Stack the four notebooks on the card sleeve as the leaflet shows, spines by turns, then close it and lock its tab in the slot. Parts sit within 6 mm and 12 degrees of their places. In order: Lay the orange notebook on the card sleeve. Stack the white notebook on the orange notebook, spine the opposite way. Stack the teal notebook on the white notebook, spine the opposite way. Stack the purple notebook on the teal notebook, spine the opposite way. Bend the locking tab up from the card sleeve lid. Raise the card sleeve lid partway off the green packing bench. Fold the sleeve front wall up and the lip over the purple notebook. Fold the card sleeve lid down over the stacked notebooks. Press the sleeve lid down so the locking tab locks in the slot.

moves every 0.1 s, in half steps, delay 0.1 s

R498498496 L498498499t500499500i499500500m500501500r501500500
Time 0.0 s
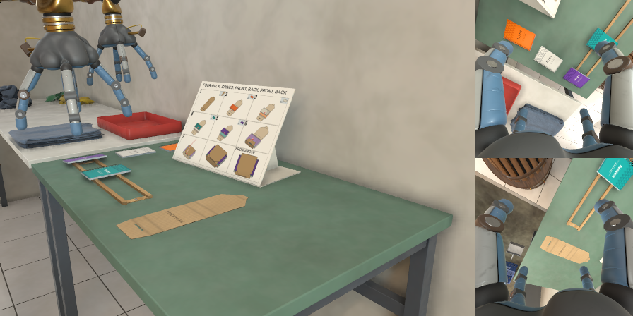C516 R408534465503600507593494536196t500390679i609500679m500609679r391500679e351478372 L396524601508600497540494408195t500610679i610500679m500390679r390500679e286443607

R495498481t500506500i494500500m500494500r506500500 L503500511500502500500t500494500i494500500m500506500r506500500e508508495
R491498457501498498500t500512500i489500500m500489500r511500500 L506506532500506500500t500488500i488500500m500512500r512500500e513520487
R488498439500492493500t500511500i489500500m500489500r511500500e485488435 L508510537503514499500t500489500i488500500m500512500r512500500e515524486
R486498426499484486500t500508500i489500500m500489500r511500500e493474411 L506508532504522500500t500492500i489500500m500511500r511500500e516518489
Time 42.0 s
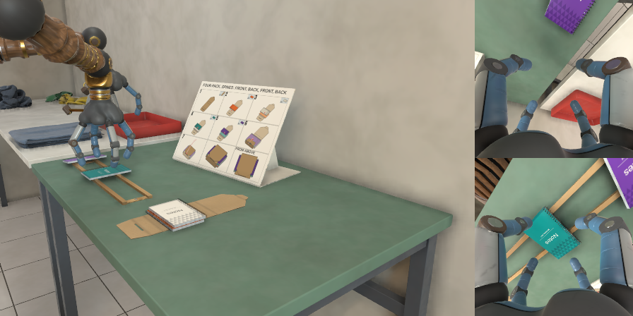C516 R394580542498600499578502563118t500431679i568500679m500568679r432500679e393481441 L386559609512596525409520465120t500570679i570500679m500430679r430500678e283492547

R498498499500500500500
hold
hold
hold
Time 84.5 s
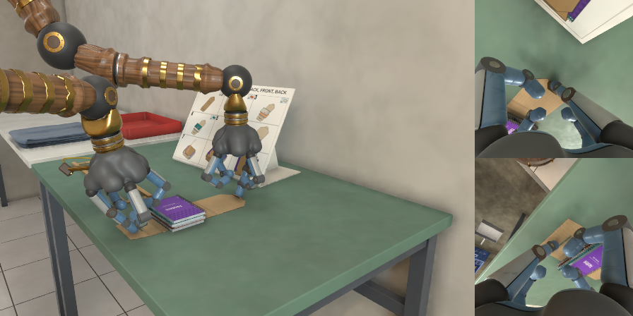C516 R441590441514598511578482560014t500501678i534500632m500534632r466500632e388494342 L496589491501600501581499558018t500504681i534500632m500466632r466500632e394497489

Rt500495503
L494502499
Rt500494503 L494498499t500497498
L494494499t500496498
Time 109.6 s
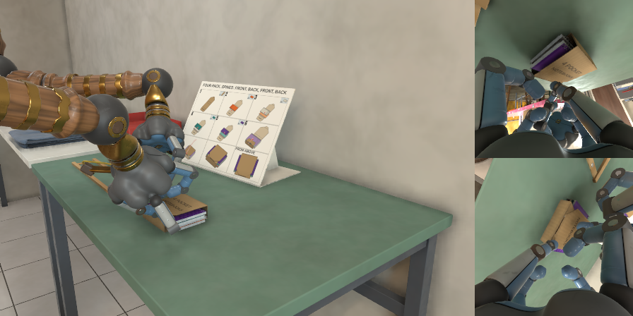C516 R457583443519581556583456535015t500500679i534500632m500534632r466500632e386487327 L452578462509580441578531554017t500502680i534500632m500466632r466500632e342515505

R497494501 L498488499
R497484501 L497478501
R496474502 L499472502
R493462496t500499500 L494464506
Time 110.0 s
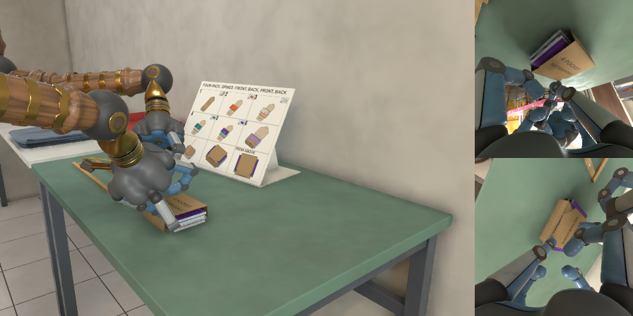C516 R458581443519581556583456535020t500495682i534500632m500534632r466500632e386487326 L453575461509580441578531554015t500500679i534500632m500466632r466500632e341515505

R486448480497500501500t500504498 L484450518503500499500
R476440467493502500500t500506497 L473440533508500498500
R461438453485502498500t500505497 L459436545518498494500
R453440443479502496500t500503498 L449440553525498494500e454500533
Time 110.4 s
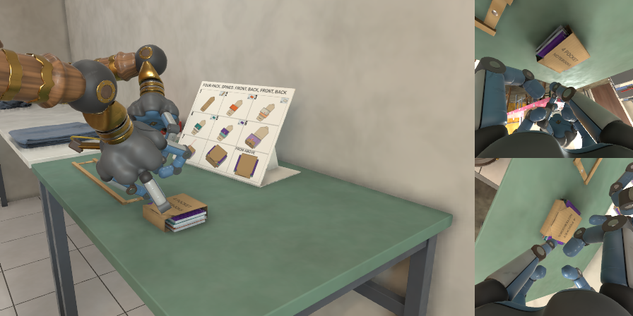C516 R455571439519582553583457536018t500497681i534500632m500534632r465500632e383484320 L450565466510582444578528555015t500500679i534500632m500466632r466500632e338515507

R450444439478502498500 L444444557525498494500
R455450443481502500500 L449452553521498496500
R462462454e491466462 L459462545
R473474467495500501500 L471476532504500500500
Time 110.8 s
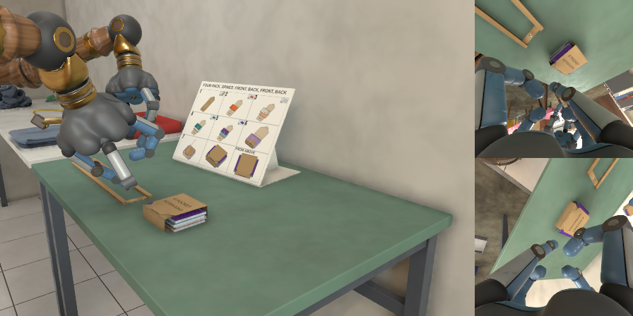C516 R443557424522589539583461540015t500500679i534500632m500534632r466500632e377478309 L437551479516590460578513561015t500500679i534500632m500466632r466500632e327514514

R486488485 L486490515
hold
R499500502
L499498502
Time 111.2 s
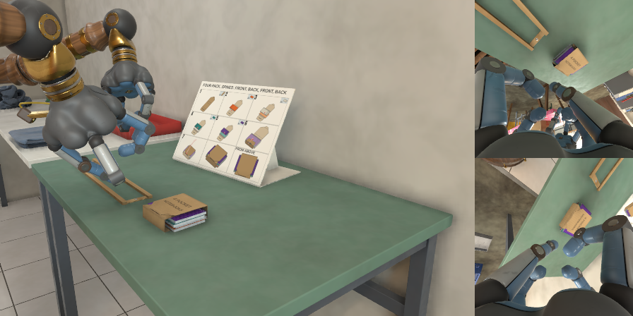C516 R441555421522590538583462541015t500500679i534500632m500534632r466500632e376474305 L435549482516591461578513561015t500500679i534500632m500466632r466500632e324514516

hold
hold
L497500501
hold
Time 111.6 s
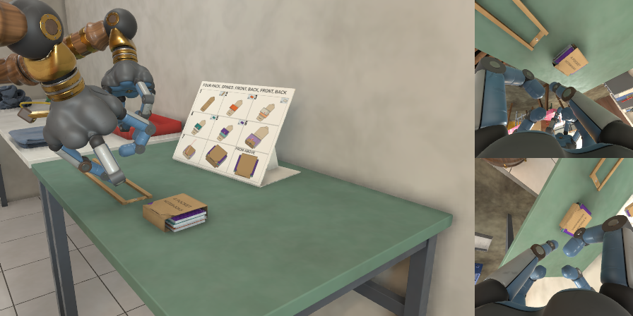C516 R441555421522590538583463541015t500500679i534500632m500534632r466500632e376474305 L435549482516591461578513561015t500500679i534500632m500466632r466500632e324514516

hold
hold
hold
hold
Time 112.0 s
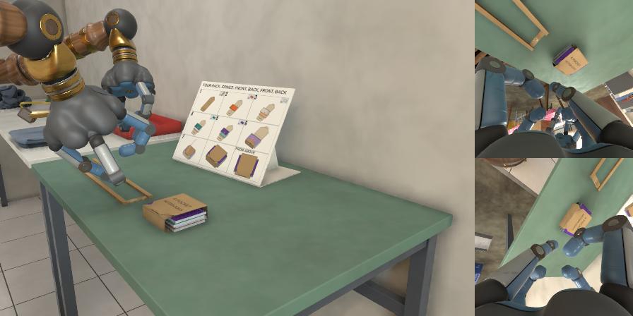C516 R441555421522590538583463541015t500500679i534500632m500534632r466500632e376474305 L435549482516591461578513561015t500500679i534500632m500466632r466500632e324514516

hold
hold
hold
hold
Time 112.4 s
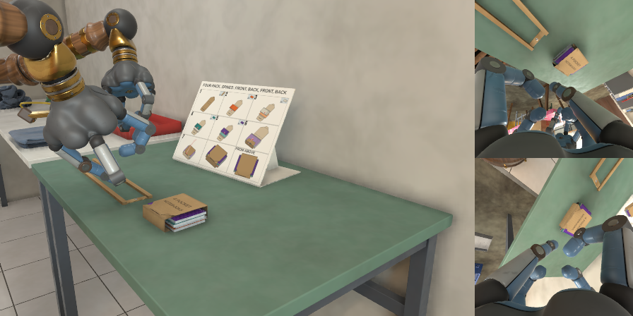C516 R441555421522590538583463541015t500500679i534500632m500534632r466500632e376474305 L435549482516591461578513561015t500500679i534500632m500466632r466500632e324514516

done
